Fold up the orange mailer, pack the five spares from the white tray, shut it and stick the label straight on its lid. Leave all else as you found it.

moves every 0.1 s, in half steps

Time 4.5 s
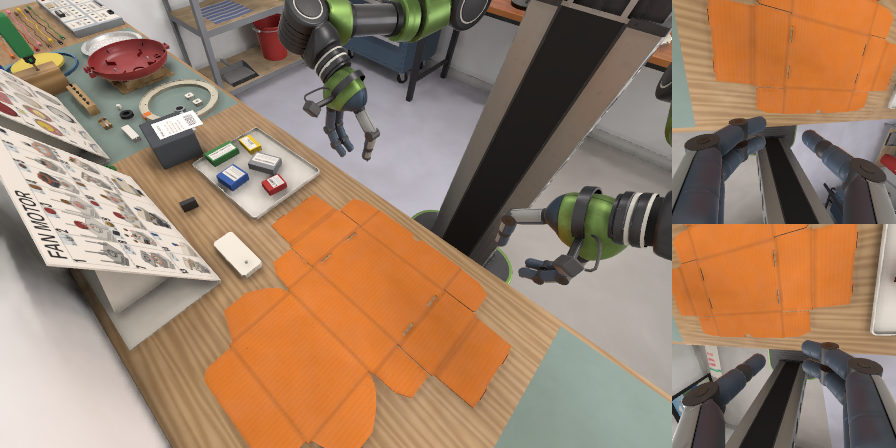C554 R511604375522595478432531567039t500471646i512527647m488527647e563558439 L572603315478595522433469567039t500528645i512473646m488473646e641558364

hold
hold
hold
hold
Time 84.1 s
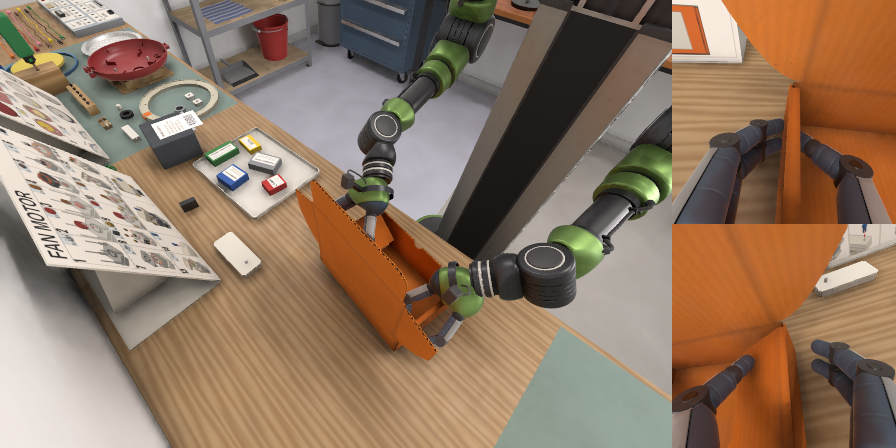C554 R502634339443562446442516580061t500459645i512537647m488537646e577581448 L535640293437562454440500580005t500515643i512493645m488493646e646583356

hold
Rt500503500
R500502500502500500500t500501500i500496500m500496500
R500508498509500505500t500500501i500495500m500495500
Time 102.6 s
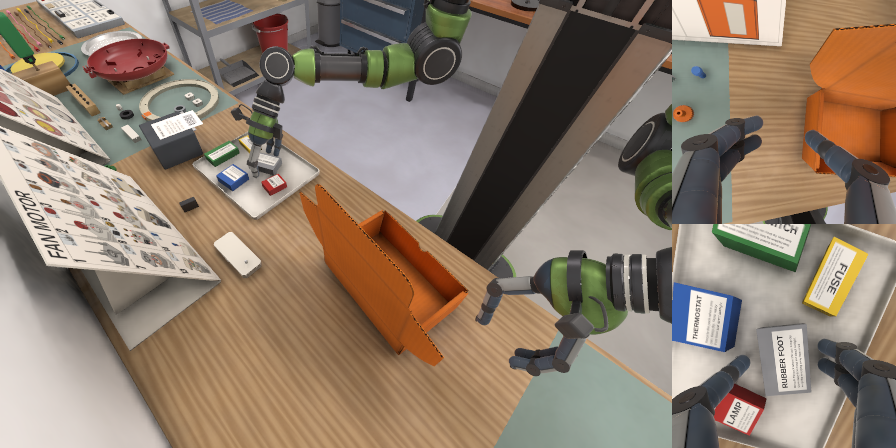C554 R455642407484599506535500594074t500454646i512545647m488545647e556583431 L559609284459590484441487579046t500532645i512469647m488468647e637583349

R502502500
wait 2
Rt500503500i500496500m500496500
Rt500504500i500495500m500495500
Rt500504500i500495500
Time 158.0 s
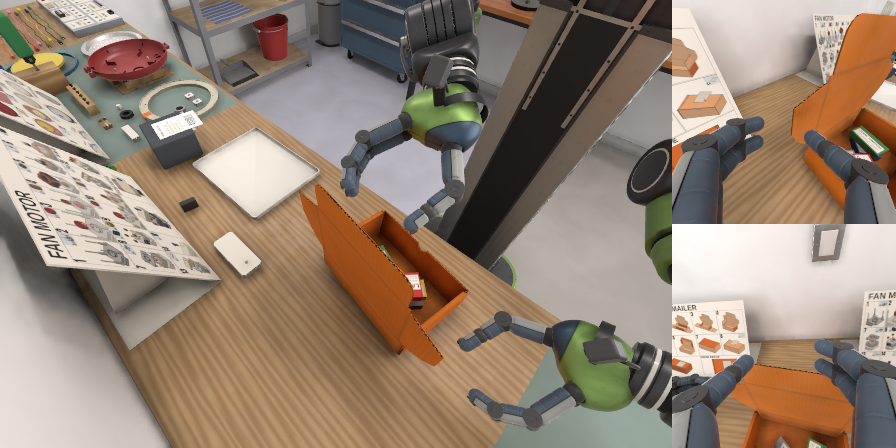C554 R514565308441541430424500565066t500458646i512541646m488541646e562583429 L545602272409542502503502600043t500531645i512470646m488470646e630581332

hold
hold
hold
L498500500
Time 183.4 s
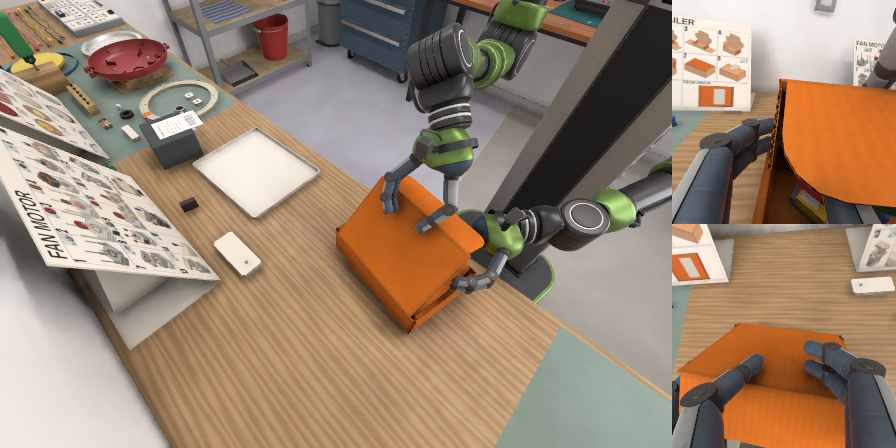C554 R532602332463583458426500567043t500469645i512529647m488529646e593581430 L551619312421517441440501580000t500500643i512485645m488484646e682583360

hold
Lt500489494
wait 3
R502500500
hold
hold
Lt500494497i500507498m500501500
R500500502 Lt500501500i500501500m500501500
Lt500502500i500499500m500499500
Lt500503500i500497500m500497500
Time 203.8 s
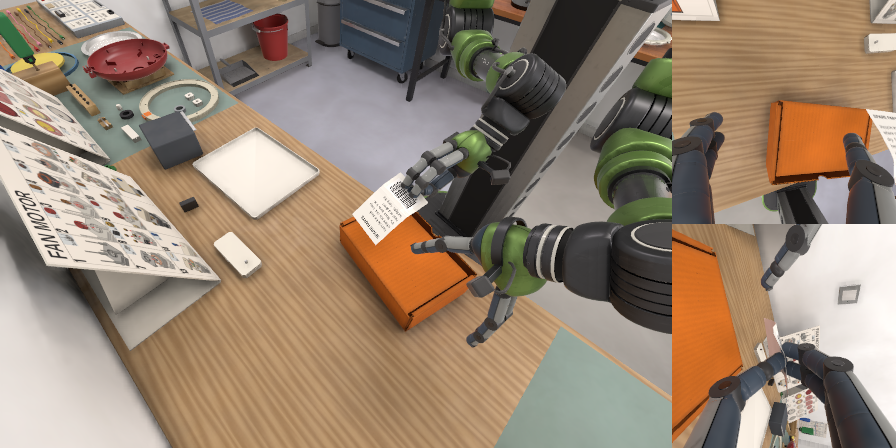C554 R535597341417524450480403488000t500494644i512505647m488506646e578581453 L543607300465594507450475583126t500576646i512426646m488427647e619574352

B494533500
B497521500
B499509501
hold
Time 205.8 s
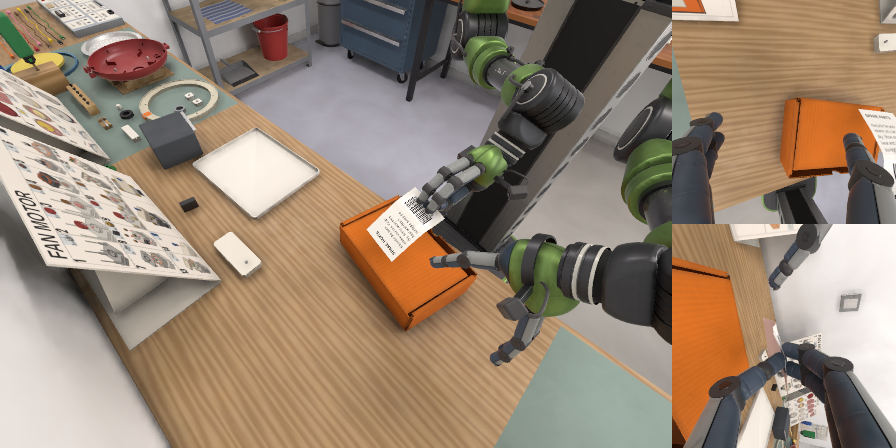C554 R541600335417524449480403488000t500494644i512505646m488506646e584581447 L550607294466594507450476583126t500576646i512426646m488426647e627574346

hold
hold
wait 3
R499498504 L501496504
hold
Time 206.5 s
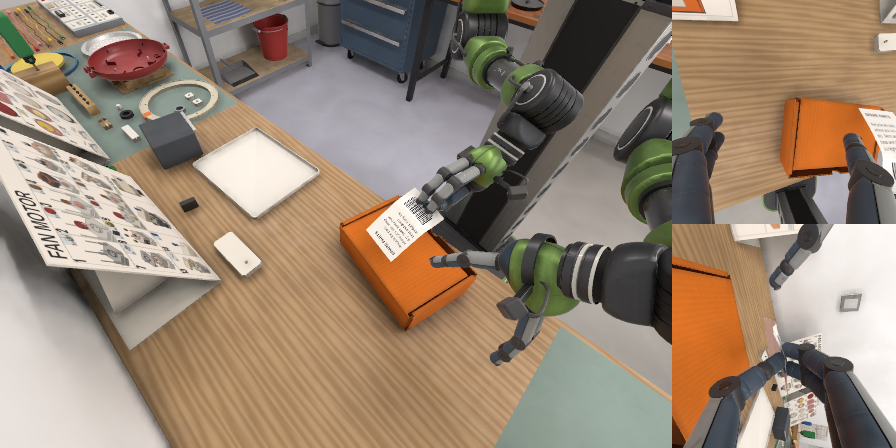C554 R541600335417524449480403487000t500494644i512505646m488506646e584581447 L550607294466594507450476583126t500576646i512426646m488426647e627574346

hold
R501498504
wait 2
R500546500498498500500 L489512516
R500588498498496498500i500480489m500484491 L476526528
R500602498 L466538540
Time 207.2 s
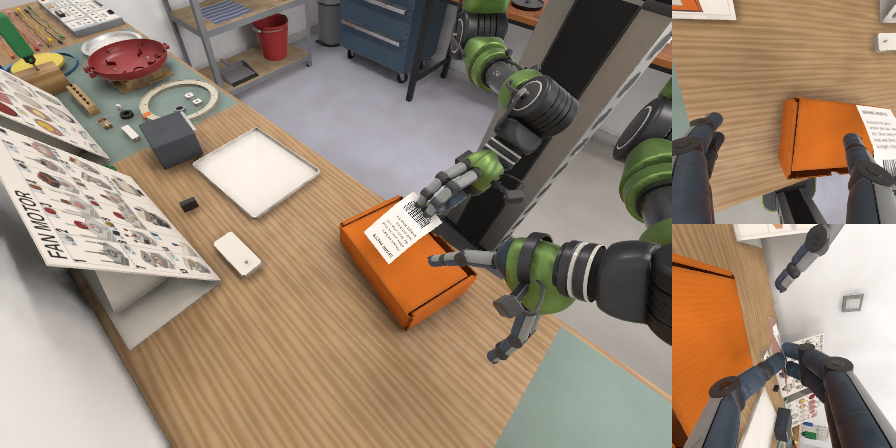C554 R541605335418524449480403488000t500494644i512505646m488506645e584581448 L549608296466594507450476583126t500576646i512426646m488426647e627574347

R500580502499496496500 L461542543
R505550505503498491500 L461544545
R507532507504498489500 L461546547
R509524507508500486500 L465546547
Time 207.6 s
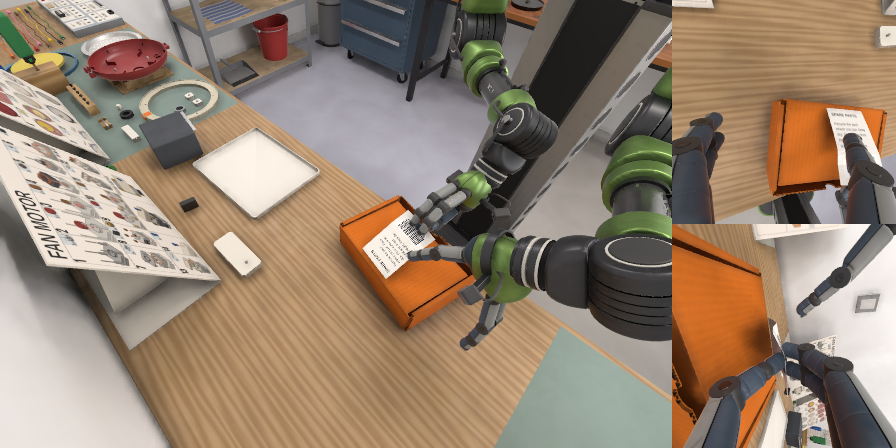C554 R541615335419527448477404487000t500494644i512505646m488506645e584581448 L543615302466594507450476583126t500576646i512426646m488426647e626575350

R509522507508500486500 L468546548
R507522507508500486500 L470546548
R507520505509500484500 L474548547
R503514504513500480500t500515493i500482490m500486493 L484548537
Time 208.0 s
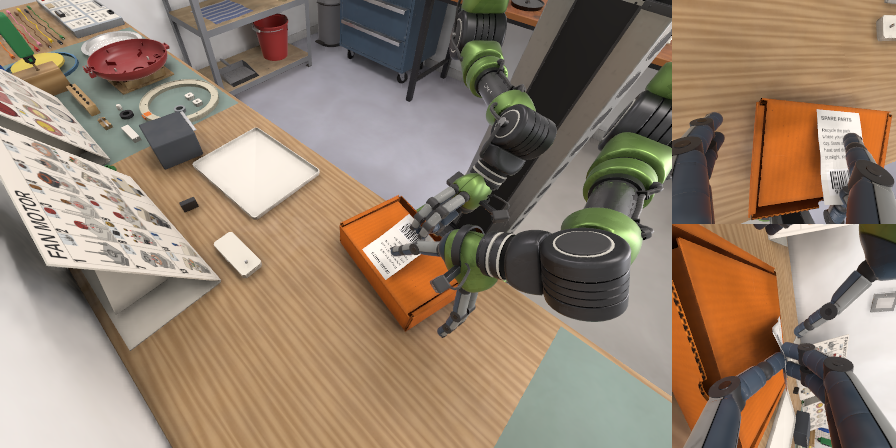C554 R542619336421534449470406483000t500494644i512505646m488506645e584581448 L538622309466594507450476583126t500576646i512426646m488426647e625576353

R498504500516500475500t500511495i500485492m500489495 L494546525
R494498499519500468500 L500538514
R494494499522500464500 L503532508
R493492497524500461500 L503526504
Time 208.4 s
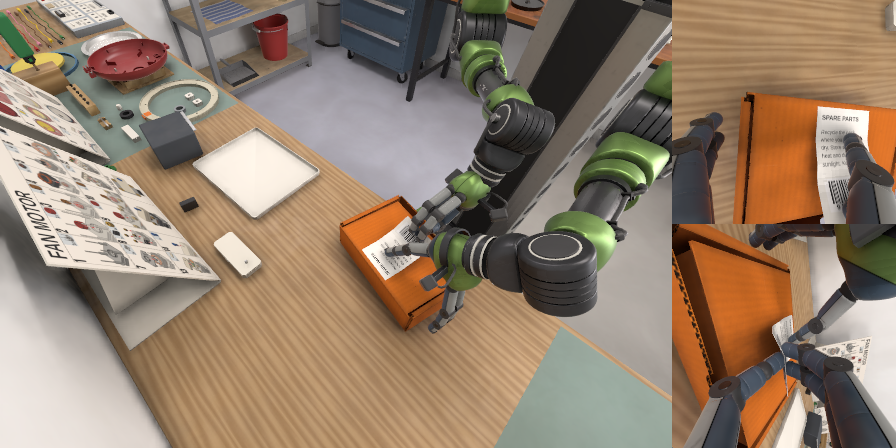C554 R542620336427550453457413475000t500494644i512505646m488506645e582580443 L537629312466594507450476583126t500576646i512426646m488426647e626577355

R496494499522500462500 L503522504
R498494498517500471500t500513494i500485492m500488494 L500516502
Rt500511495m500489495 Lt500498500
Rt500513494m500488494
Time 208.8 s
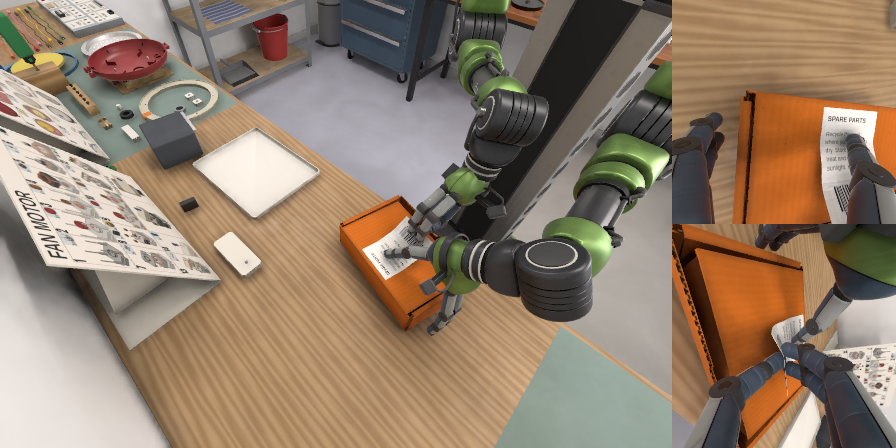C554 R541620335437566459443425466000t500494645i512505646m488506645e580578437 L537631311465593507450475583126t500578645i512426646m488426647e626577354

Rt500515493i500483491m500487493 L501506504t500496501
Rt500517491i500482490m500485492
Rt500518490i500481489m500484491 Lt500495502
Rt500514493i500485492m500488494 Lt500495502
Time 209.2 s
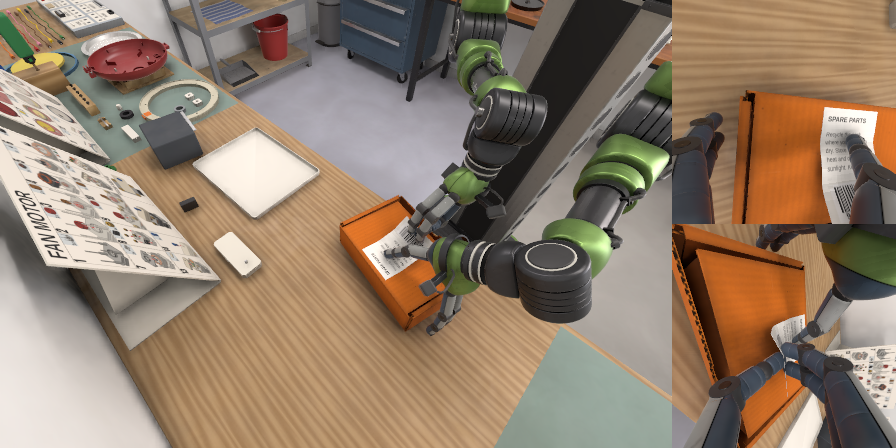C554 R541620335438567459442426466000t500494644i512505646m488506645e580578437 L537632311465593508450474583126t500577644i512426646m488426647e626577354

Rt500505498i500495498m500496498 Lt500495502
Rt500499500i500501500m500501500 Lt500494502
Rt500498500i500502500m500502500 Lt500494503
Rt500496500i500503500m500503500 Lt500494503
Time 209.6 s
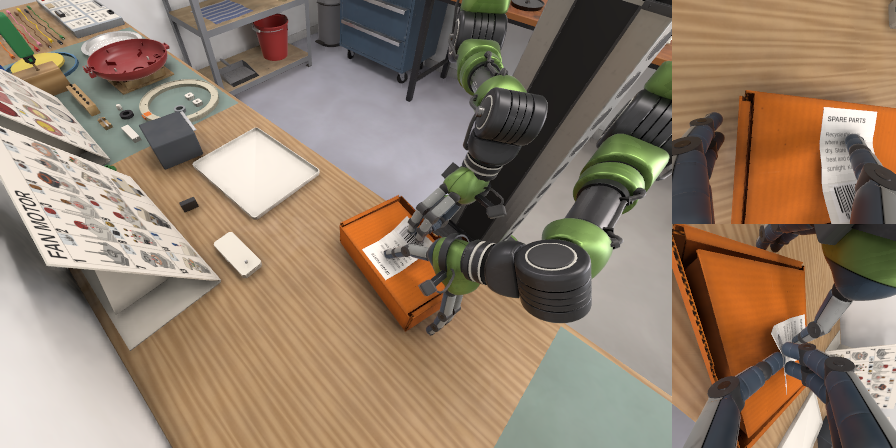C554 R541620335438567459442426466000t500493645i512506647m488507646e580578437 L537632312464593508450474583126t500577644i512426646m488426647e626577354

Rt500495500i500504500m500504500
Rt500486500i500513500m500513500 Lt500493503
Rt500482500i500514500m500513501
Rt500483500i500512500m500511501
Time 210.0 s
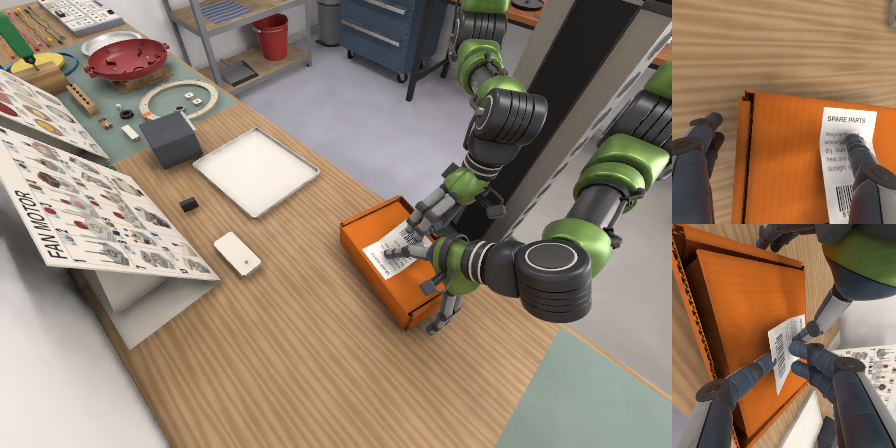C554 R541620335438567459442426466020t500480645i512516646m488517646e580578437 L537632312464593508450474583126t500577645i512426646m488426647e626577354

Rt500488500 Lt500493503
Lt500492503
R507500507
R512502510t500499500
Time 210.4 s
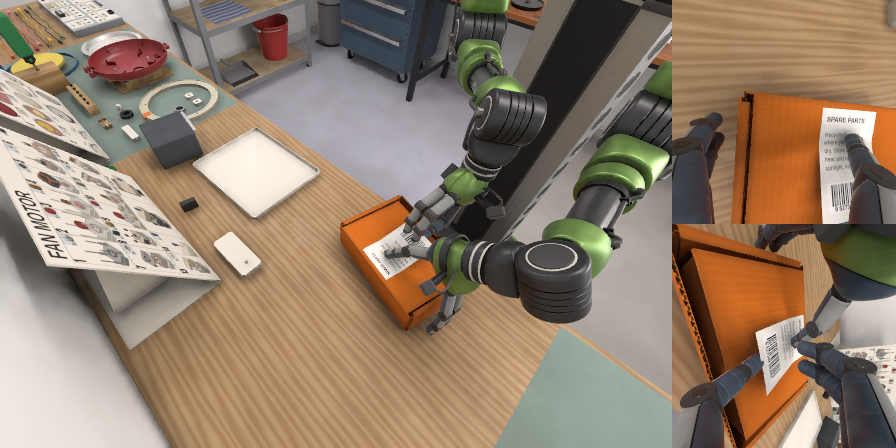C554 R541620335438567459443426466035t500470645i512523646m488522646e580578437 L537631312464593508451474583126t500576645i512426646m488426647e626577354

R518504513t500501500 Lt500492503
R525504518t500502500
R532502521t500502500
R539500526t500502500
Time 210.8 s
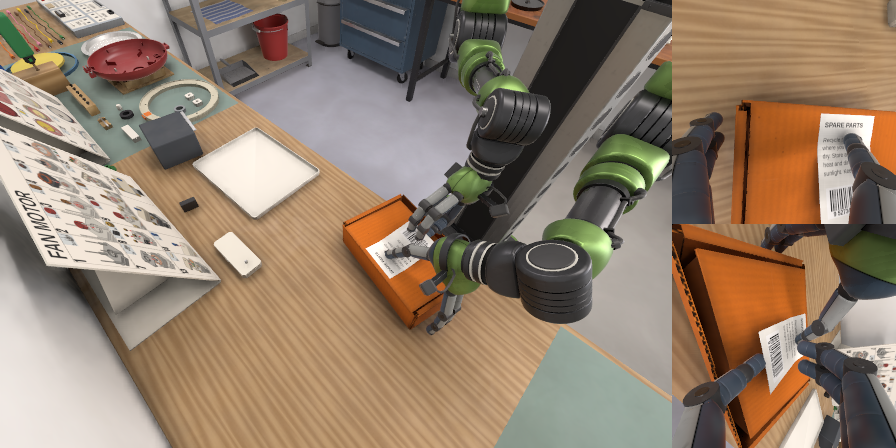C554 R544621337438567459443425466033t500473645i512523646m488522646e580578439 L537631312464593509451474583126t500575645i512426646m488426647e626577354

R544496529 Lt500492503
R544490529t500501500
R532488523t500502500
hold
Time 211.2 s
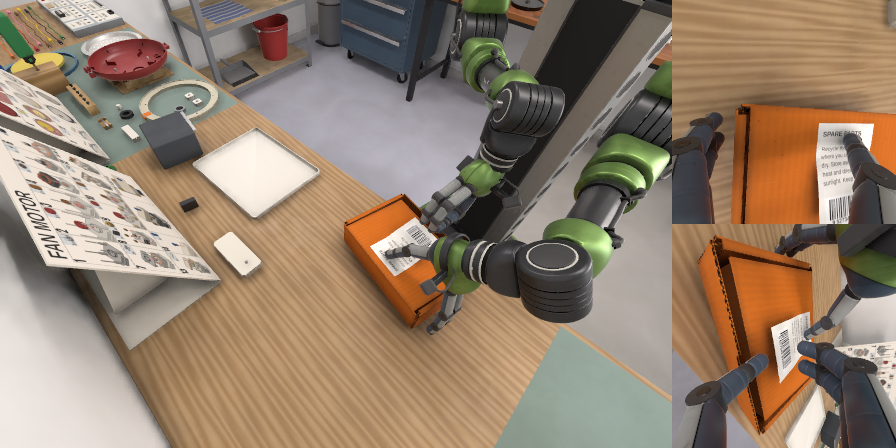C554 R550620341438567459442426466031t500475645i512523646m488522646e582580443 L537631312464593508451474583126t500575645i512426646m488426647e626577354

hold
Lt500493503
hold
Lt500493504
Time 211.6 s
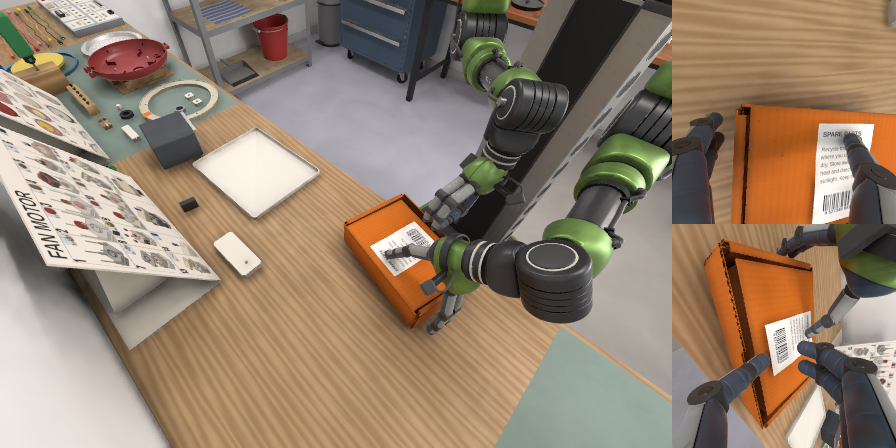C554 R551619341438567459442426466030t500476645i512523646m488522646e583580443 L537631312464593508451474583126t500575645i512426646m488426647e626577354

R501496506 L500502502
R513482530498500500500 L507490503495496497500
R523464561498500502500 L515476507
R517450590495500507500 L536476520t500493502
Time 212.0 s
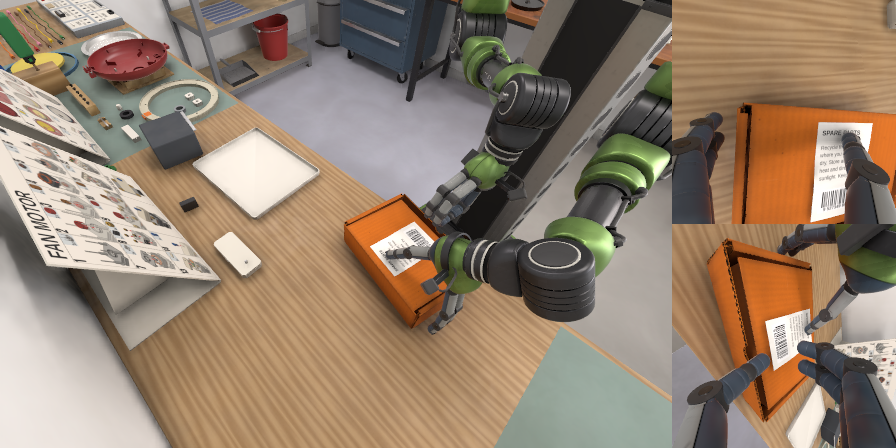C554 R552618344438567459442426466030t500476645i512523646m488522646e583581446 L538630312465593508450474582126t500573647i512426646m488426647e627577355

R504444605492500512500 L555484535
R483446613491500516500 L555504535t500502498
R469448613489500518500 L541518527t500506497
R454452613488500522500 L521522515t500507497
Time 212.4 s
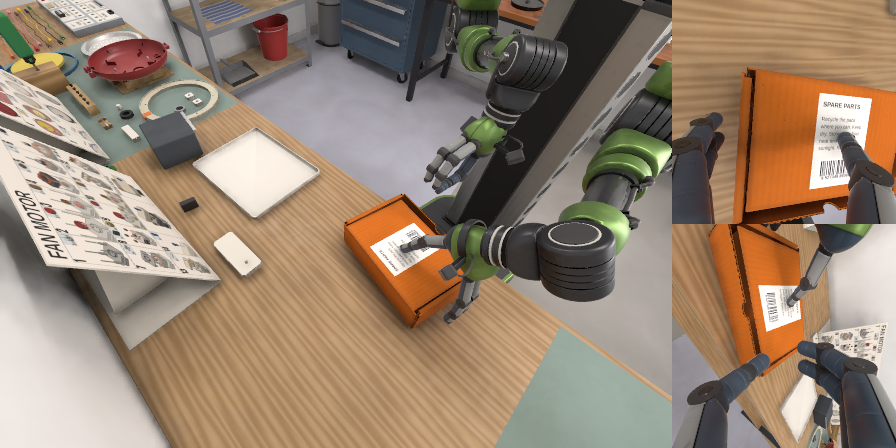C554 R551609360434561456448421469030t500476645i512523646m488522646e584583462 L545629316465594506449476582126t500571647i512426646m488426647e633580361

R450454610488500522500 L509514507
R446456609486500523500 L509494507
R449456604488502522500 L518478513
R463466579491502518500 L537478526
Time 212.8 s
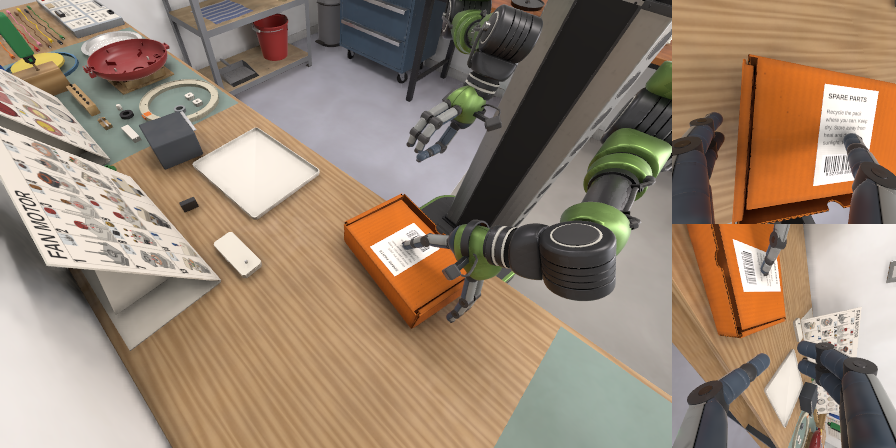C554 R543602376428550452457413475030t500476645i512523646m488522646e586582481 L547630317465594506449476582126t500575645i512426646m488426647e634581362

R480480548494502511500 L553488536
L552508534
L536522522
L518522511
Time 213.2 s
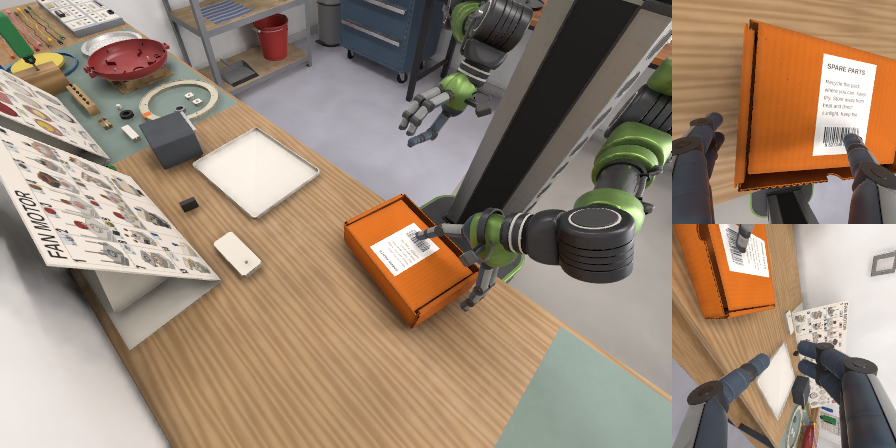C554 R540600382426545451461411477030t500476645i512523646m488522646e587581487 L553629321465594506449476583126t500575645i512426646m488426647e640582368

L509514505
L505490503
L503472504
L503470504t500499501
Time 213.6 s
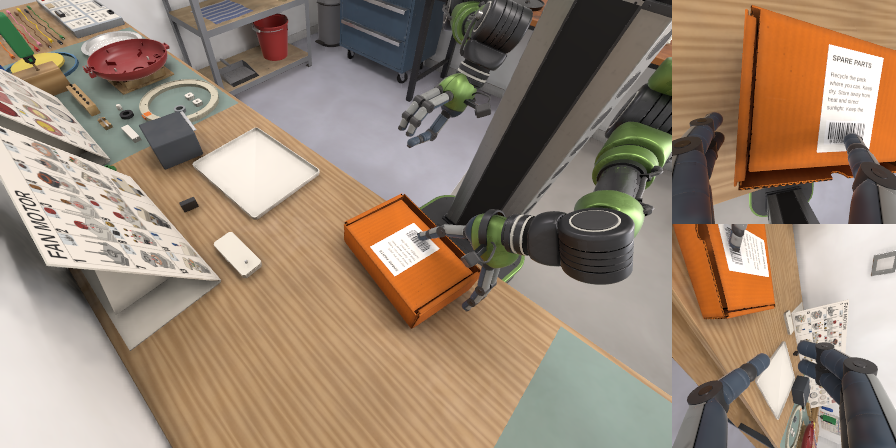C554 R540600382425545451461411478030t500476645i512523646m488522646e587581487 L555630322466594506449476582126t500576645i512426646m488426647e641582369

hold
hold
hold
L500496500
hold
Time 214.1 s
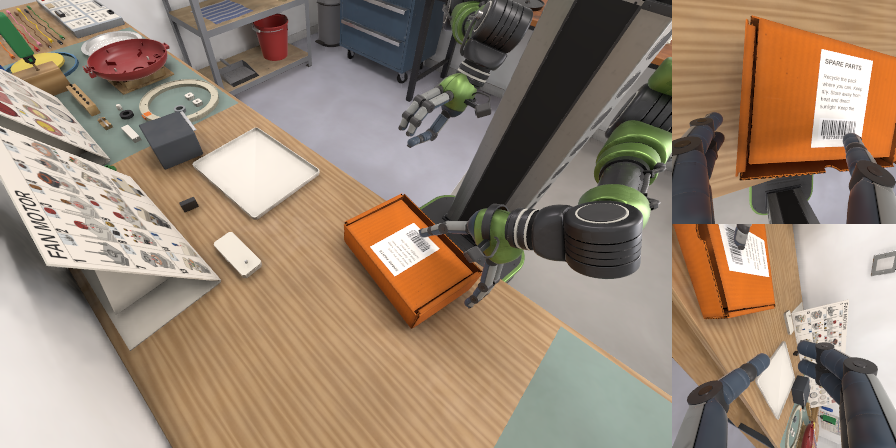C554 R540600382425545451461411477030t500476645i512523646m488522646e587581487 L555628322466594506449476582126t500575646i512426646m488426647e641582369

hold
hold
hold
L502500500
R502500500
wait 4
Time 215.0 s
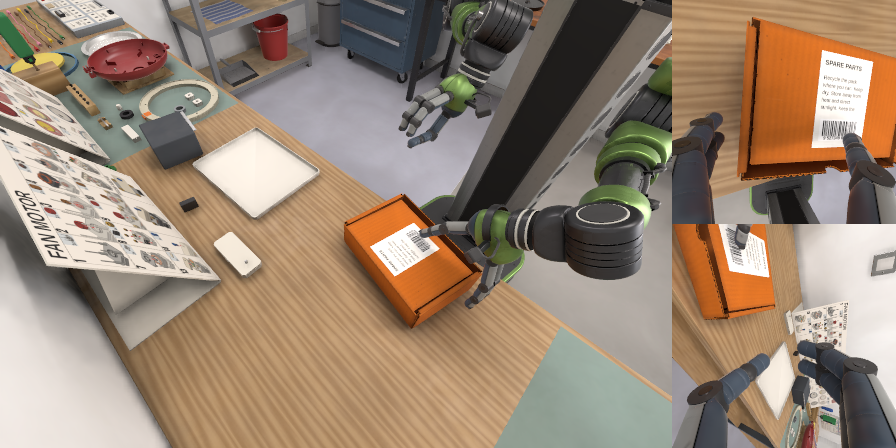C554 R540600381425545451461411477030t500476645i512523646m488522646e587581487 L555628322466594506449476582126t500575646i512426646m488426647e641582368

Rt500491500i500509500m500509500 L502462502
Rt500483500i500517500m500518500 L504426501
Rt500477500i500523500m500524500 L512398490
L522392476
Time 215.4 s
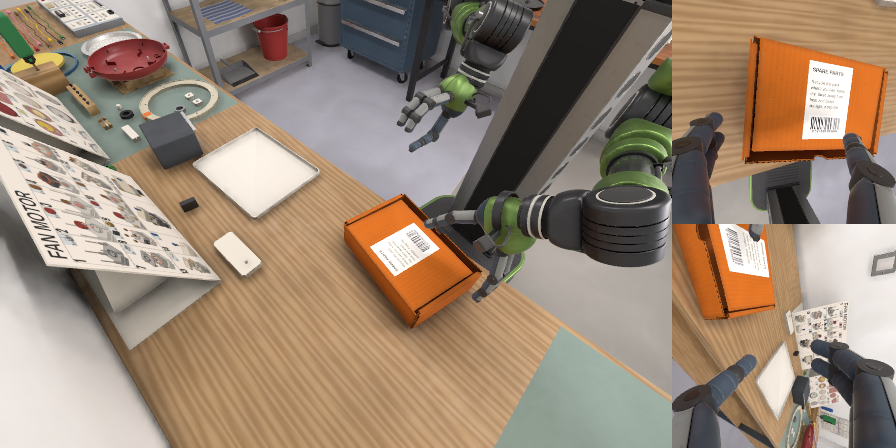C554 R540600381425545451461411477059t500461646i512537647m488537647e587581487 L555620322465594506449476582126t500575646i512426646m488426647e640582368

L537404455
L546416437
Ri500502500 L551430420500496502500
L548438413499494504500
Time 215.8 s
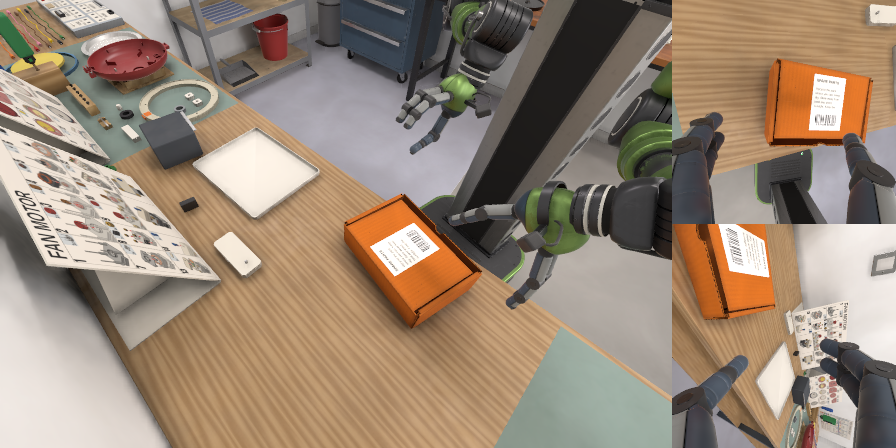C554 R540600381425545451461411477078t500452645i512547647m488547647e587581487 L562605312465593506448475582126t500575646i512426646m488426647e638581363

L537456433
L522474460498496502500
L509488484
hold
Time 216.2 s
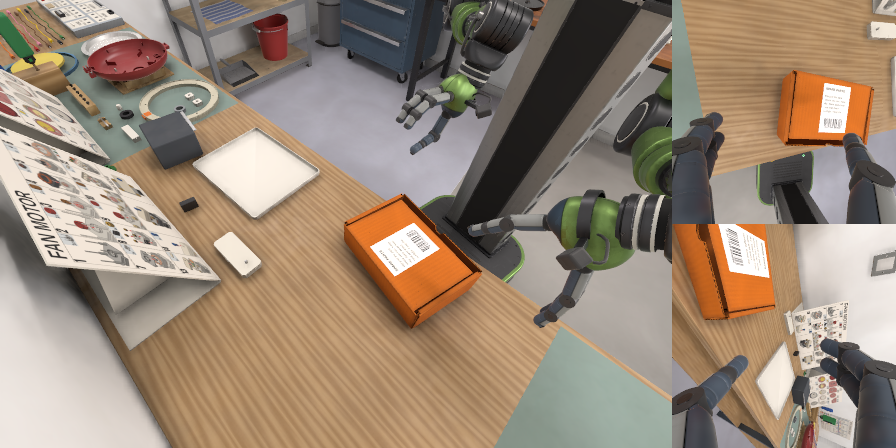C554 R540600381425545451461411477079t500452645i512547647m488547647e587581487 L565601305463593505447475581126t500575646i512426646m488426647e637580358

hold
hold
hold
hold
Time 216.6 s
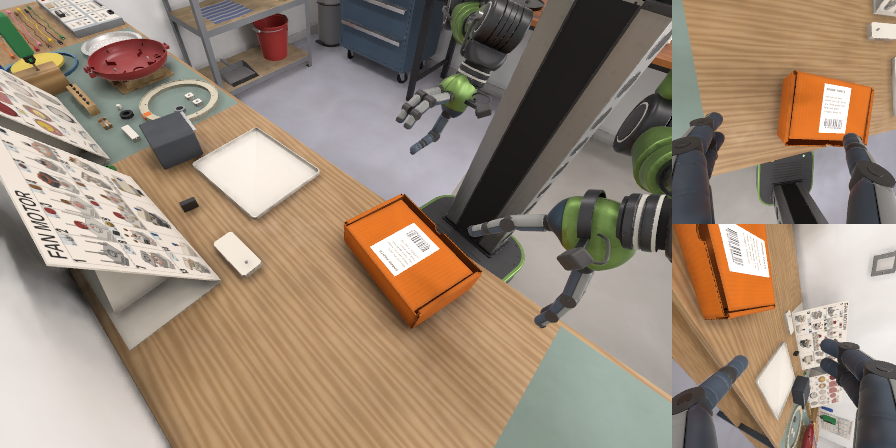C554 R540600381425545451461411477079t500452645i512547647m488547647e587581487 L565601305463593504447475581126t500575646i512426646m488426647e637580358

hold
hold
hold
hold
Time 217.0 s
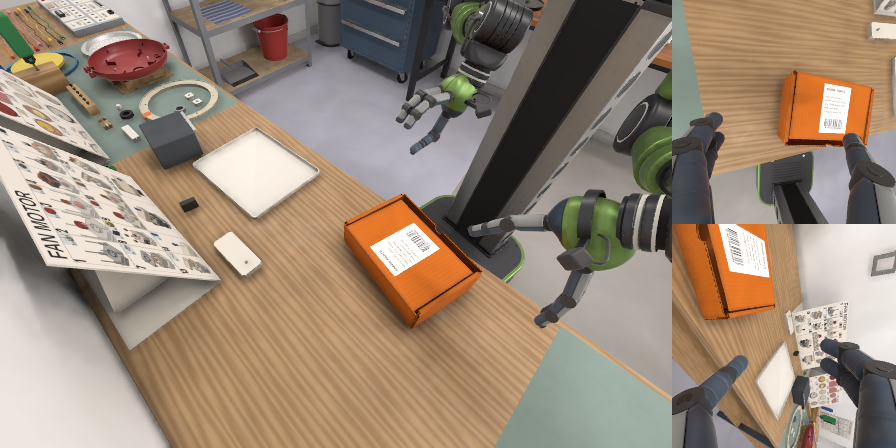C554 R540600381425545451461411477079t500452645i512547647m488547647e587581487 L565601305463593504447475581126t500575646i512426646m488426647e637580358

done
